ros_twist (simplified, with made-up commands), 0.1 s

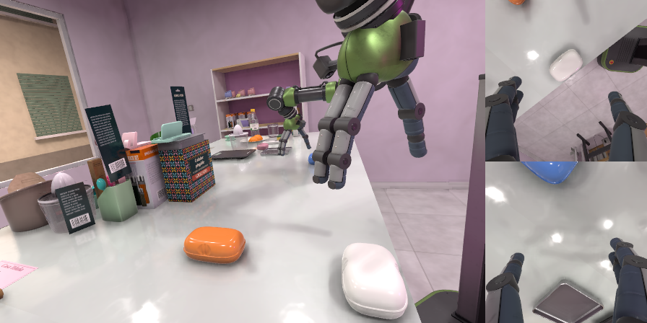R 306 -581 43, 0 0 -100, 100 0 0, 126, tips 0 -75 146, 12 74 147, -12 74 147. L 675 96 184, 0 0 -100, -100 0 0, 126, tips 0 75 145, 12 -74 147, -12 -74 147. Camera 923 284 264, -37 -90 -23, -90 41 -12

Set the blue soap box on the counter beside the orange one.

right_twist: {linear: {x: 0.002, y: -0.005, z: 0.000}, angular: {x: 0.00, y: 0.00, z: 0.00}}
right_gripper: {position: 0.126}
right_thumb: {thumb_x: 0.000, thumb_y: 0.010, thumb_z: 0.000}
right_index: {index_x: 0.000, index_y: -0.010, index_z: 0.000}
right_middle: {middle_x: 0.000, middle_y: -0.010, middle_z: 0.000}
left_twist: {linear: {x: 0.000, y: 0.004, z: -0.003}, angular: {x: 0.00, y: -0.01, z: 0.00}}
left_gripper: {position: 0.126}
left_thumb: {thumb_x: 0.000, thumb_y: -0.010, thumb_z: 0.000}
left_index: {index_x: 0.000, index_y: 0.010, index_z: 0.000}
left_middle: {middle_x: 0.000, middle_y: 0.010, middle_z: 0.000}
